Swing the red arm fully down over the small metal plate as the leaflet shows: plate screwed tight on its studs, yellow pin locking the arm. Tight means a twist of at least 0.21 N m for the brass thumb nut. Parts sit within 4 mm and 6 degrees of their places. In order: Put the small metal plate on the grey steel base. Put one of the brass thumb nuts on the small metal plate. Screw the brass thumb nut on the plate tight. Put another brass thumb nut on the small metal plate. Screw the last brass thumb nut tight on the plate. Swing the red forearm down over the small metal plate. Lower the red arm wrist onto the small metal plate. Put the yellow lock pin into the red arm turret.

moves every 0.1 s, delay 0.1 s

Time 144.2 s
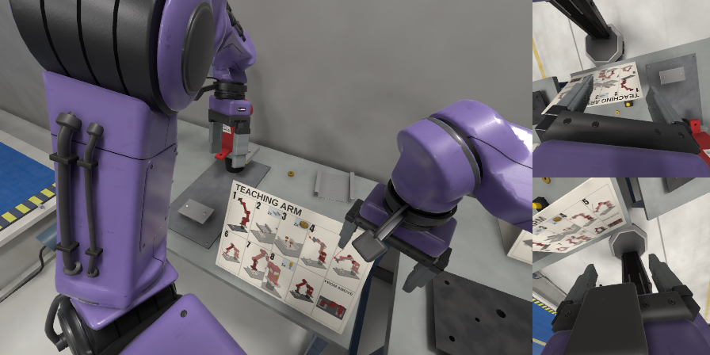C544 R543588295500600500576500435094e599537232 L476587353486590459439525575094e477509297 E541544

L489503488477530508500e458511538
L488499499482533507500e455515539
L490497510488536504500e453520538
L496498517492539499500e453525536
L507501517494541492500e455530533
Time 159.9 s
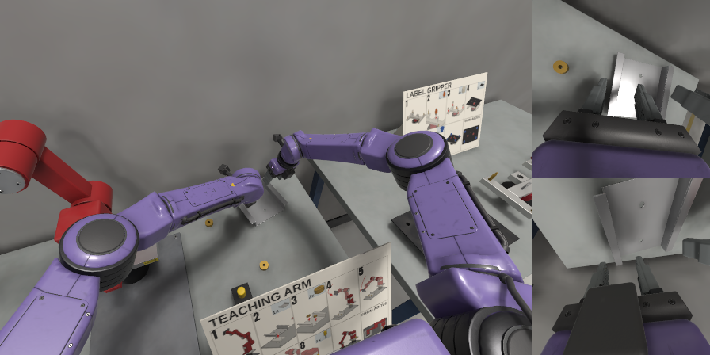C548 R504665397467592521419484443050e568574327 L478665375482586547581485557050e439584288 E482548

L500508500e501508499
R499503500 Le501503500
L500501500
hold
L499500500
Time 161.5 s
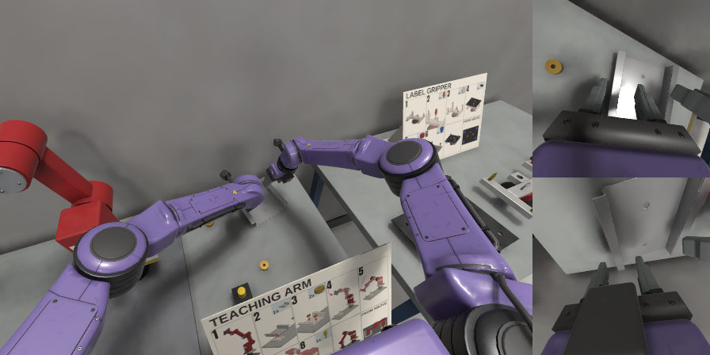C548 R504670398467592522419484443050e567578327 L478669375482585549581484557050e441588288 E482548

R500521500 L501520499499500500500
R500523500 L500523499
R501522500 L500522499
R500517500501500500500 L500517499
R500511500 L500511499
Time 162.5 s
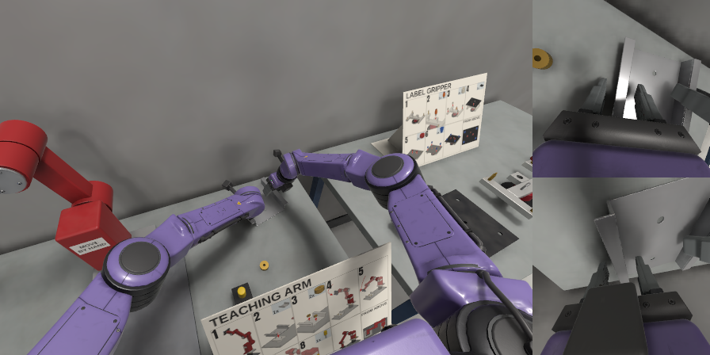C548 R504682398467591523419484443050e563586327 L478681375482586548581485557050e447596285 E482548

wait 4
R500499500500500500460 L501500500500500500460
R500499499500500500460 L501500500500500500460
R500500499500500500467 L501500499500500500465
hold
hold
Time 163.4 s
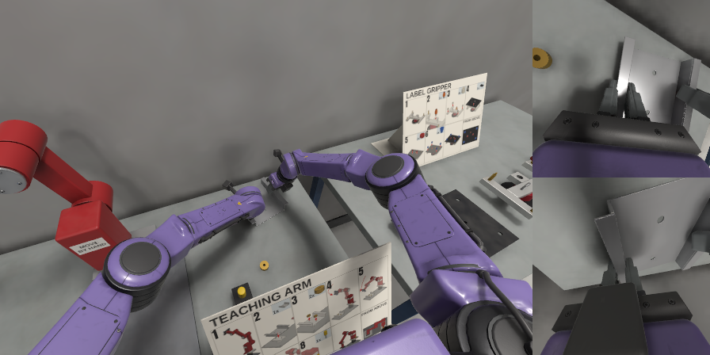C548 R504681398467591523419484443018e563586327 L478681375482586548581485557018e447596285 E482548

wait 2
R500497499 L500497500
R500494500 L500493500
R500485500 L500484500
R500475499 L500475500
R501465496500501500500 L501465497501501500500e480477507
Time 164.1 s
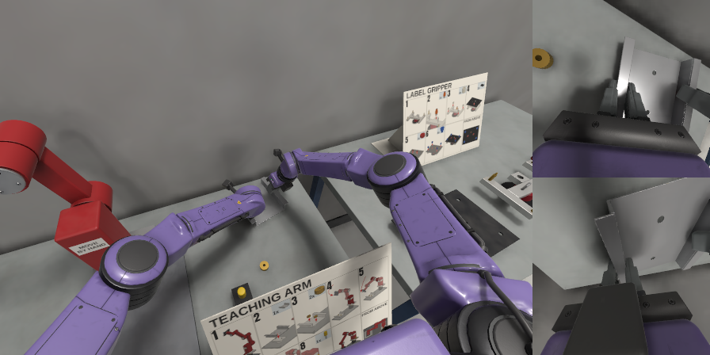C548 R504680397467592522419484443018e564585326 L478680374482586548581485557018e446594285 E482548

R502458491 L502458493e475472506
R505454486500502500500 L504453488501503500500
R507454480500504501500e524456494 L505453484501504500500
R509455474500504501500 L506454479500505500500
R509457470499504501500 L506456475500505500500
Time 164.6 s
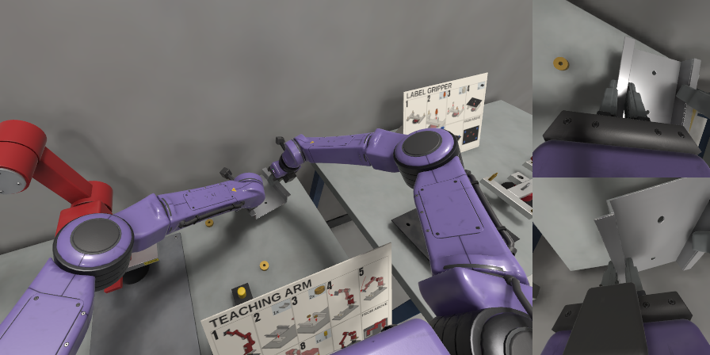C548 R506662393468591524418485446018e572569326 L479662371483586549582485555018e436581288 E482548

R506461465499504500500 L503460471500505500500e473468496
R503465461499504500500 L500465467500505499500
R500469457499504500500 L497469462500505499500
R498472454499504500500 L496471460500505500500
R497473452499504501500 L495473458500505500500e474473488
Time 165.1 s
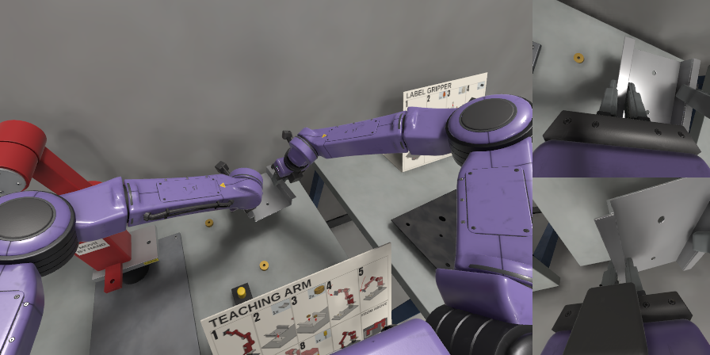C548 R509646378470592526414485452018e582551319 L480645358487586550586485548018e423566286 E482548

R498474452499504501500 L496473458500505500500e475477487
R498475454499504501500 L496475459500504500500e478479487
R498477458499504500500 L496476463500504500500e481480487
R498482466 L497481471500503500500
R498487476500502500500 L498487480500502500500
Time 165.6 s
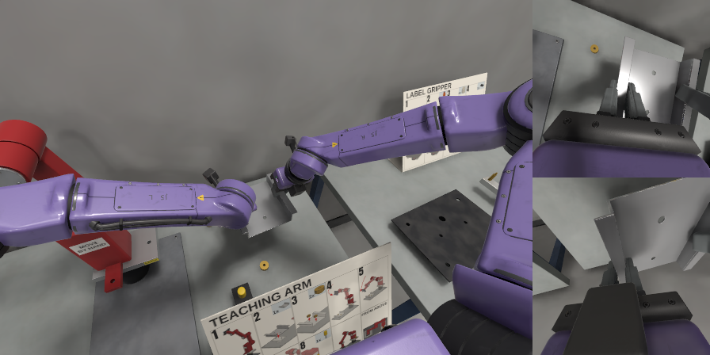C548 R508635358471591528411485458018e588539311 L478634340491586550589485542018e413555280 E482548

R499493487 L499493489
hold
hold
L500498500501500500500
hold
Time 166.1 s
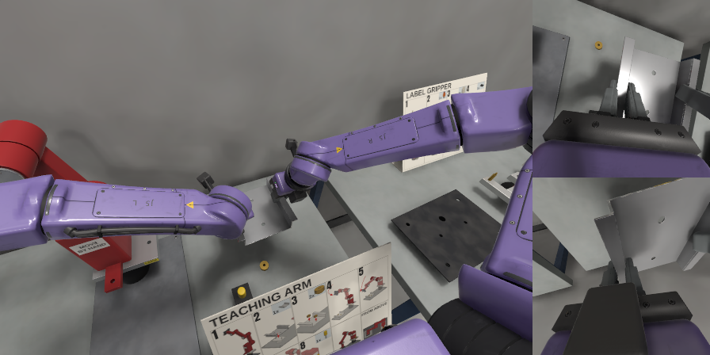C548 R508632352472592529410485460018e589537309 L478631334492586550590485540018e410552278 E482548

hold
R500498498
hold
B499500502
B498500508
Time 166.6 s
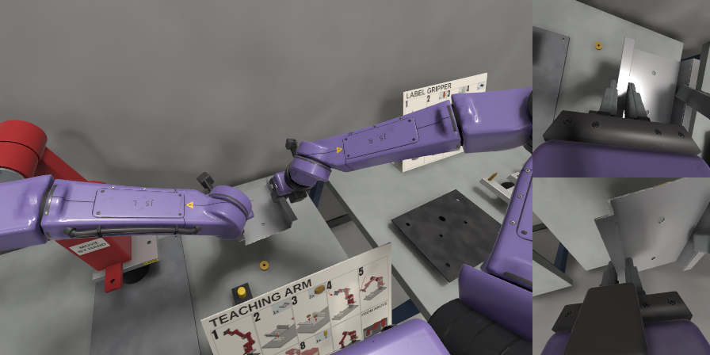C548 R508632352472591529410485460018e589537309 L478631334492586551590485540018e410552278 E482548

B496500517
B493500527
R498498498 B490500536
L499498498 B488500544
R498498497 B486499551
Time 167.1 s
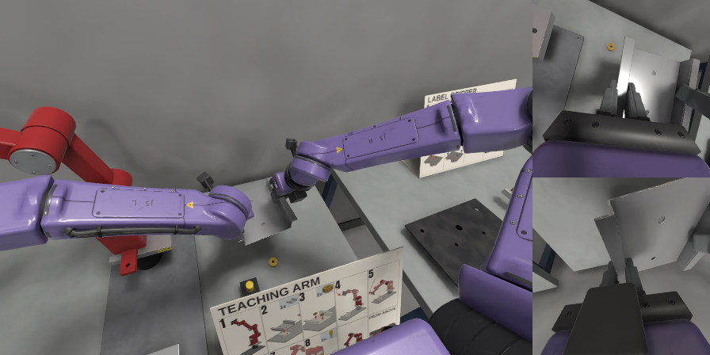C548 R508632352472591529410485460018e591537308 L478631334492586551590485540018e411552280 E482548

B484499558
L500499499 B482499564
R499498498 B481499569
L500498499 B479499574
B478498578
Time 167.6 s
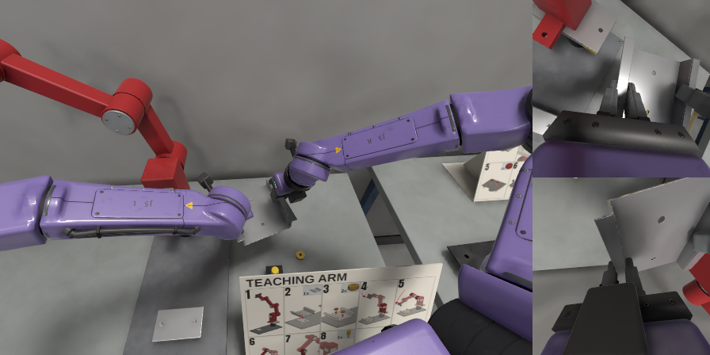C548 R507632352472591529410485460018e591537307 L478631334492586551590485540018e411552281 E482548

R499498498 B478498581
L500498498 B478498581
B477498580
B477498580
B478498579
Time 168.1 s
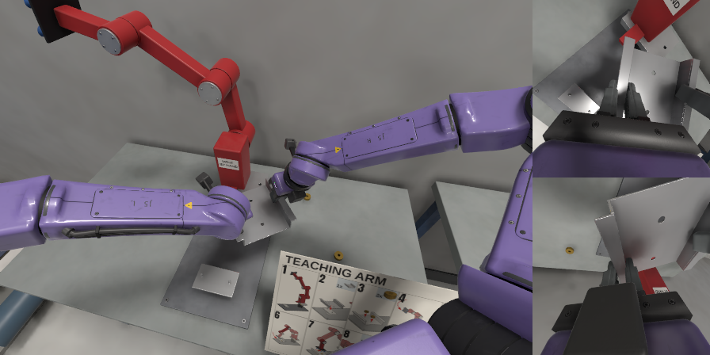C548 R507632352472591529410485460018e592537307 L477631334492586551590485540018e411552282 E482548

B479498577
B480498573
L501499500500500500500 B481499568
B482499562
R501498498 B484499557
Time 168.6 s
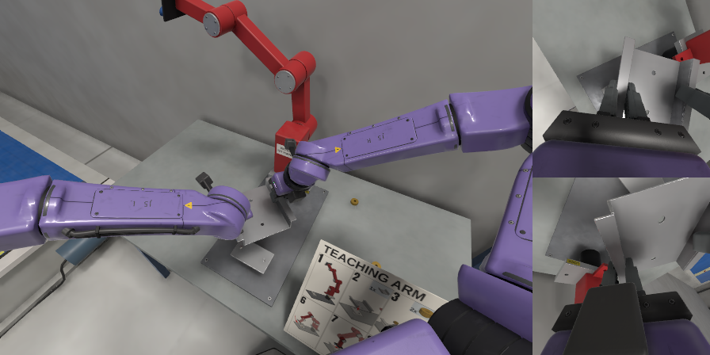C548 R507632352472592529410485460018e591537308 L477631334492586551590485540018e411552281 E482548

R501498498 L502498499 B486499551
B489499543
B491499535
L502499501 B493499526
R501499499 B495499517
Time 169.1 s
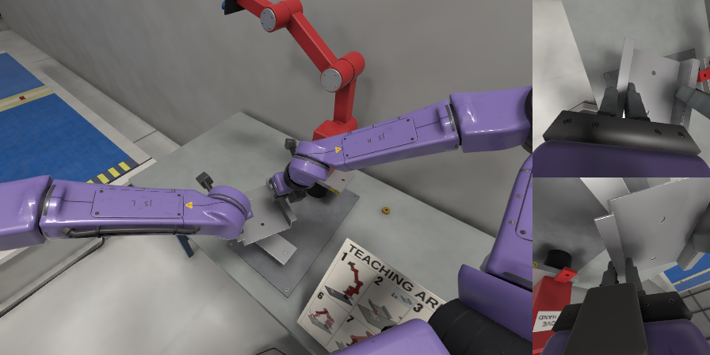C548 R507632352472592529410485460018e590537309 L478631334492586551590485540018e411552279 E482548

R502498499
hold
hold
L501499500
hold
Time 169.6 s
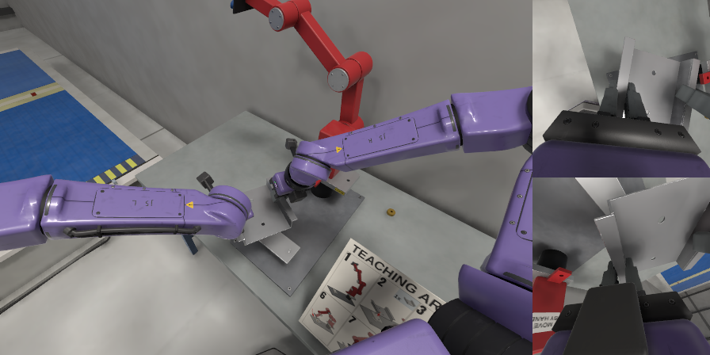C548 R508632352472592529410485460018e589537309 L478631334492586551590485540018e410552278 E482548

hold
hold
hold
R502503500500498500500 L504503497500498500500 B500500500
R505509500500495500500 L508509495500495500500
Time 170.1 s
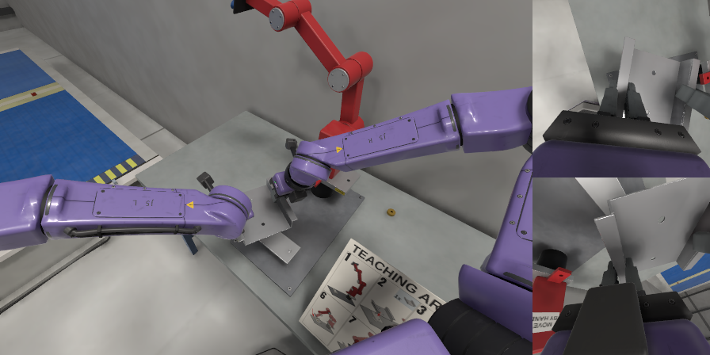C548 R508632352472592529410485460018e589537309 L478631334492586551590485541018e410552278 E482548

R510519500500491500500 L516519491500491500500
R514526501500488500500 L522527488500488500500e535511516
R516532501500485500500 L527533486500485500500
R517535501500484500500 L529535486501484500500
R516536500500484499500 L529536485501484500500
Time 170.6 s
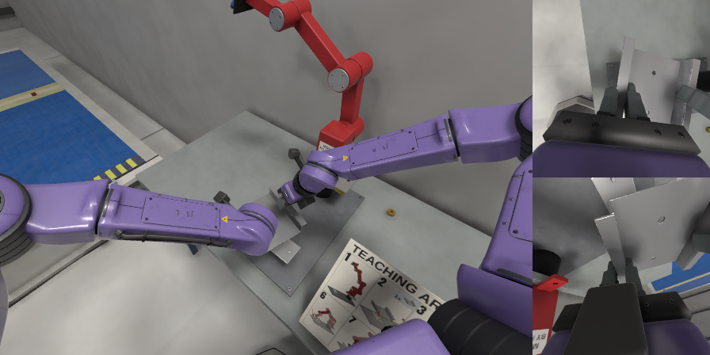C548 R513643353467591523419485444018e593543310 L486642330483586548581485556018e422555283 E482548

R515536499500484499500 L529536485501485500500e548522510
R512534498500486499500 L525533486501486500500e543526507
R509531498500488499500 L520530489501489500500e530528504
R505524498500492499500 L513524492501493500500e517525502
R503517498e495508506 L507517495501496500500e507523501
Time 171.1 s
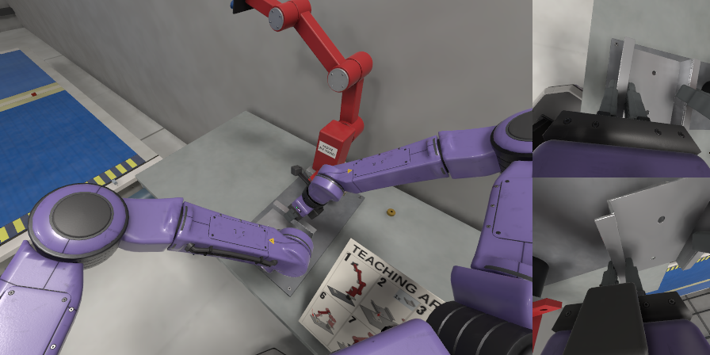C548 R518659353463591515434485427018e595552314 L498658325472586543566485573018e442564288 E482548

R500510499 L502510497e499516501
R500506499 L500505498e498513501
L500502498
hold
hold
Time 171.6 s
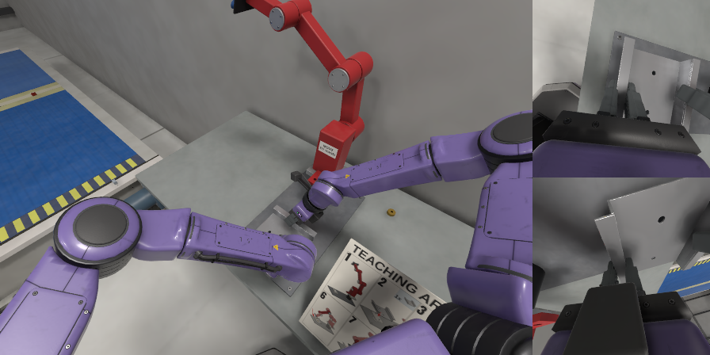C548 R519663352462592515435485425018e594556315 L499663324472586542565484575018e443573289 E482548

hold
L500498499
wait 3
R500499499 L500499499
R499501499 L499501499500500500500
R499503499 L499503499
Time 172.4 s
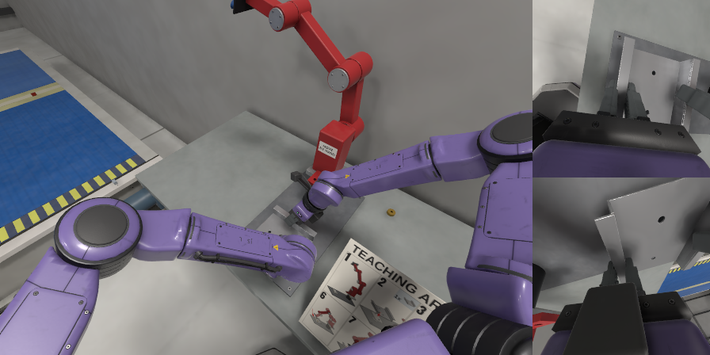C548 R519664352463592515435486425018e593556315 L499663324472586543565484575018e443573289 E482548

R499505500 L499505499
R500506500 L500506499
R500508499 L500508499e501511500
R500508499 L500508499e499515500
R500507499 L500507499e495515499
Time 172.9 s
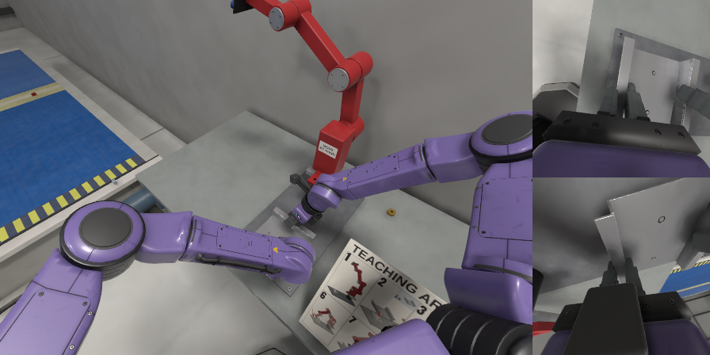C548 R518667352463592515435486425018e592556317 L499666324472586542565484575018e443575289 E482548

L500504499e496511499
R500501499
hold
L500499499
hold
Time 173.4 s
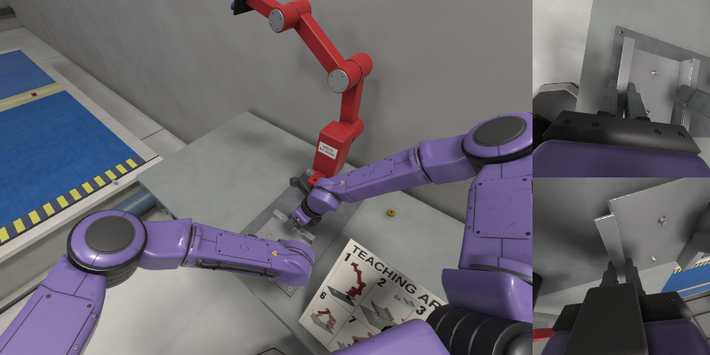C548 R519669353463592515435486425018e591558318 L499669324472586543565484575018e442581288 E482548

hold
R500500500500500500524 L499500500500500500524
hold
hold
hold
hold
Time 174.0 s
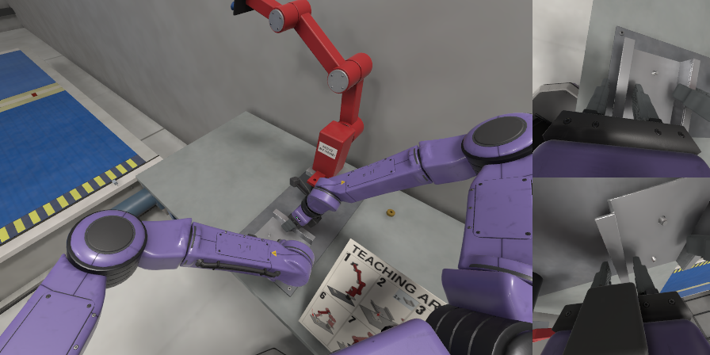C548 R519670353463592515435486425042e591558318 L499669324471586543565484575042e442581289 E482548

hold
R500493499 L500494499
R500484499 L500486499
R502472499500500499500 L500473500
R506464499500498498508 L498464500
R520467499501495497500 L492463501
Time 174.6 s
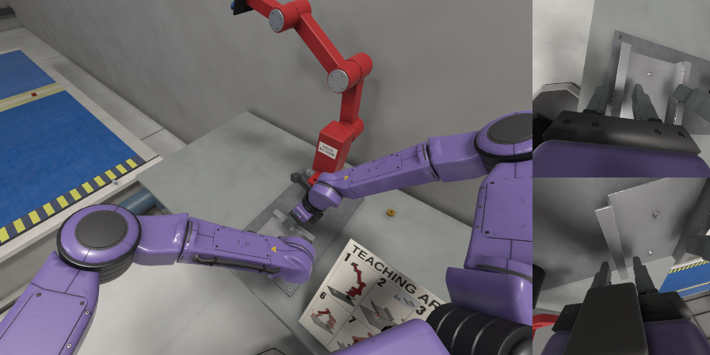C548 R519663352463592515435486425044e593556316 L499663324472586543565484575042e441577289 E482548

R536477497501492495500 L484469503e479484499
R554493499501488492500 L475480505
R565504502502485490500 L469489506
R571511508501483490500 L465494507
R573513513501482490500 L463496507e468495494
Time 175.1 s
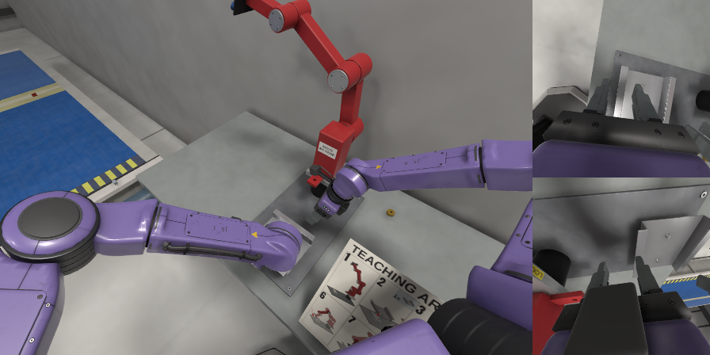C548 R540657353470595512447494415050e607554305 L489652326472586543565484575042e432569288 E482548

R573514517501482489500 L462496507e466497492
R573514520501482489500 L462497507e467499491
R573514521500482489500 L462496507
R574513521499482490500 L462496507
R575514520499482490500 L463496507
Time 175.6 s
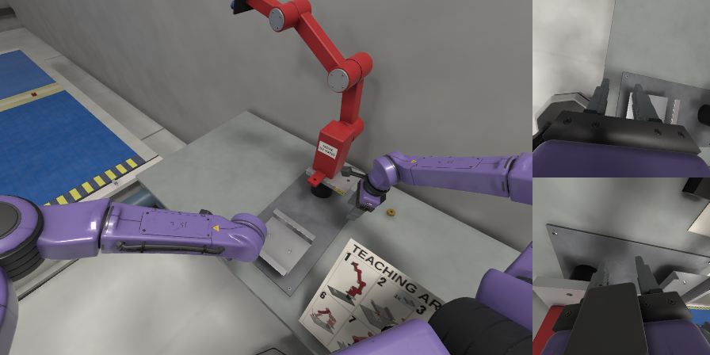C548 R572662362482598507473502404050e615559298 L472650329472586543565484575042e416567284 E482548

R575513521499482490500 L463496507e471497486
R574513521499482490500 L463496507e469499484
R571514521498482490500 L463497507e471502484
R561516518498485491500 L464497507
R548519514499488493500 L467497506
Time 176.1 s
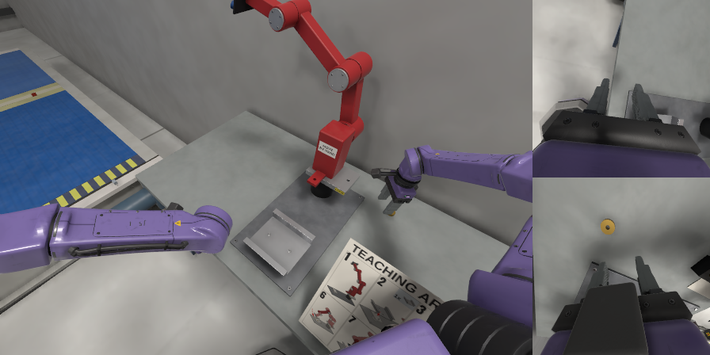C548 R605668371495600501501501400050e613564301 L455648332472586543565484575042e403565278 E482548

R531521509500492496500 L475497505
R517520505 L483498503
R507515502 L491499501
R502510501
R501505500500500499500
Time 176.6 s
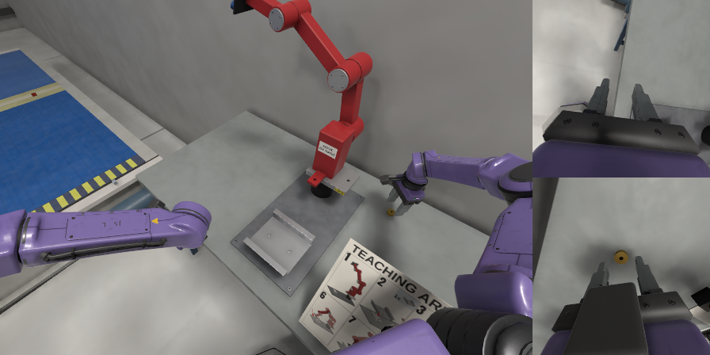C548 R615676374499600500510500400050e608571307 L446647334472586543565484575042e396564272 E482548

hold
R500500500
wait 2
R500502500
R500506500
R500510499
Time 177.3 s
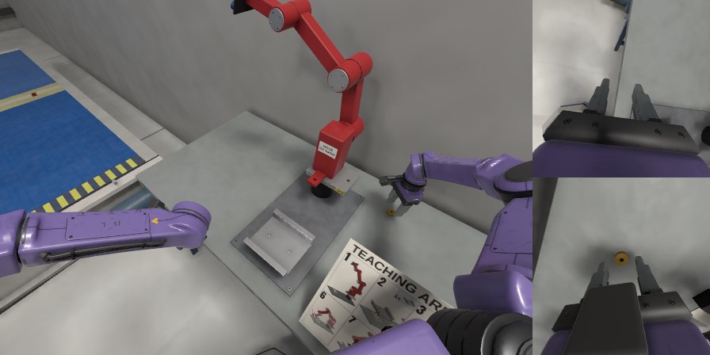C548 R615677374500600500510500400050e607571308 L446647334471586543565484575042e395564272 E482548

R500513499
R500514499
R500514500
R500510500
R500507500501499500500
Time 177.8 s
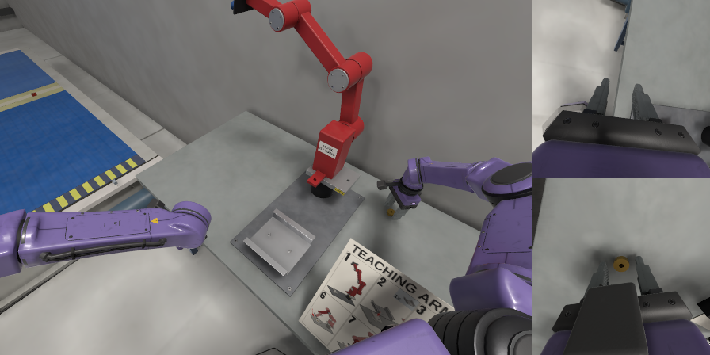C548 R616683374500600500510500400050e605575310 L446647334471586543565484575042e395564272 E482548

hold
hold
hold
R500500500500500500460
R500500500500500500460
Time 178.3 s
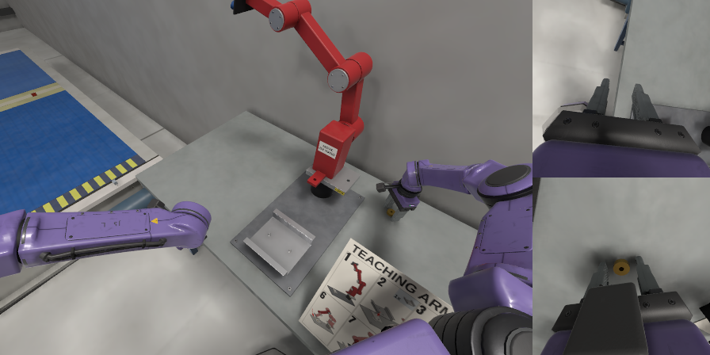C548 R616685374500600501511501401050e605576310 L446647334471586543565484575042e395564272 E482548

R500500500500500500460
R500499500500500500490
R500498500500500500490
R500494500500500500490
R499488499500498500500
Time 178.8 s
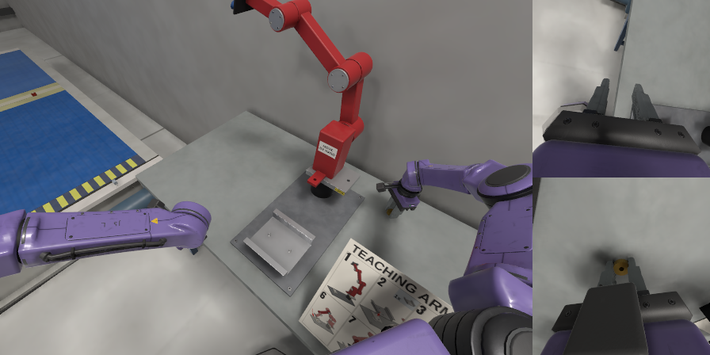C548 R616685374500600500511500401025e605576310 L446647334471586543565484575042e395564272 E482548

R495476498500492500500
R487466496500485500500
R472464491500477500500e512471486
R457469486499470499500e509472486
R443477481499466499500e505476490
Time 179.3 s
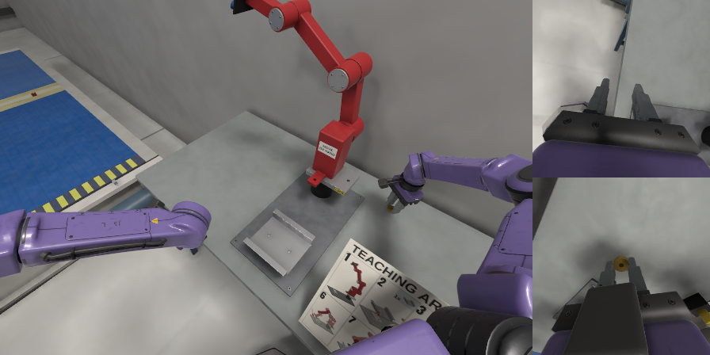C548 R611674373500600501527501404026e610568305 L446647334471586543565484575042e395564272 E482548

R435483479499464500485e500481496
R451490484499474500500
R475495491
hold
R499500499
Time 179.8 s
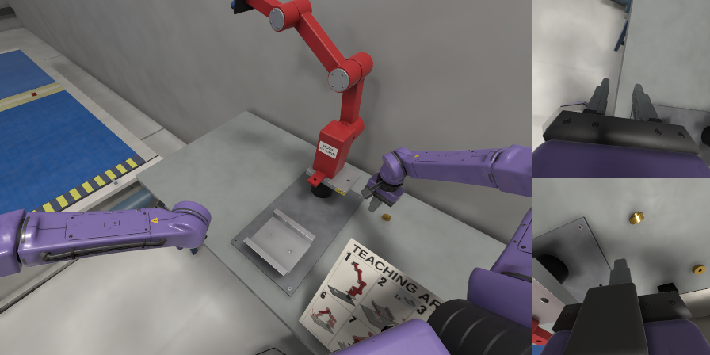C548 R590667366501600501565500424000e611560303 L446647334472586543565484575042e396564273 E482548

R500500500500500500540
R502501500502499498540
R505502501505498496531
R511504501510496493500
R517505503516494488500
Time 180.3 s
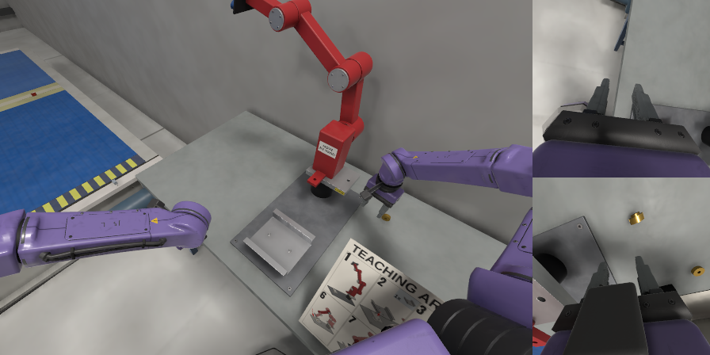C548 R590667366503600503566500425050e611559303 L446647334471586543565484575042e396564272 E482548

R522507503520492484500
R523507503522491482500
R523507502522491481500e501498498
R523506503522491480500e505508497
R522506503521492480500e508517496
